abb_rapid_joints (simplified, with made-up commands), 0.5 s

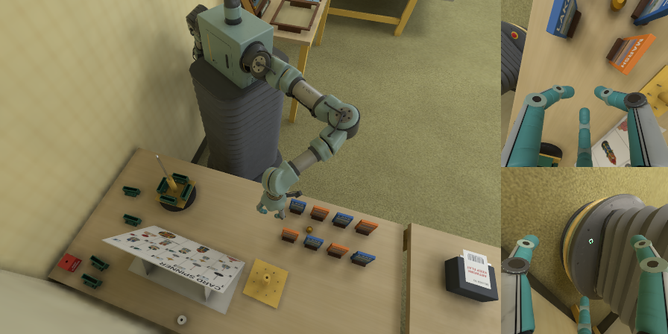R joints -20 37 -57 45 -55 32 37, -78 -313 407, -12 48 -87, 42 82 39, 142, tips 0 -82 147, 71 41 147, -71 41 147. L joints 40 94 -61 104 -115 82 75, 313 562 860, 0 0 -100, 4 100 0, 36, tips 0 26 147, 23 -13 147, -23 -13 147. Torso joints 363. Base. Camera 633 820 1820, -34 -41 -85, -76 65 -1
T_ROB_R: MoveAbsJ [-20.0,36.5,-56.8,44.9,-55.0,31.8,37.0], v10, fine, tool0;
T_ROB_R: g_MoveTo 142.1;
T_ROB_R: Set_thumb [0.0,-81.8,146.7];
T_ROB_R: Set_index [70.7,40.8,146.7];
T_ROB_R: Set_middle [-70.7,40.8,146.7];
T_ROB_L: MoveAbsJ [40.1,94.2,-60.9,104.2,-115.2,81.6,75.4], v10, fine, tool0;
T_ROB_L: g_MoveTo 36.3;
T_ROB_L: Set_thumb [0.0,26.0,146.7];
T_ROB_L: Set_index [22.5,-13.4,146.7];
T_ROB_L: Set_middle [-22.8,-13.0,146.6];
Set_torso [363.5];
Set_base [0.0,0.0,0.0];

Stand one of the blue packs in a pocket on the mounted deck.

T_ROB_R: Set_middle [-70.7,40.8,146.8];
T_ROB_L: MoveAbsJ [39.6,97.0,-63.5,88.0,-105.2,78.5,106.2], v200, fine, tool0;
T_ROB_L: g_MoveTo 36.2;
T_ROB_L: Set_thumb [0.0,26.9,146.9];
T_ROB_L: Set_index [22.9,-13.3,146.2];
T_ROB_L: Set_middle [-22.1,-13.6,145.9];
Set_base [0.0,0.1,0.0];
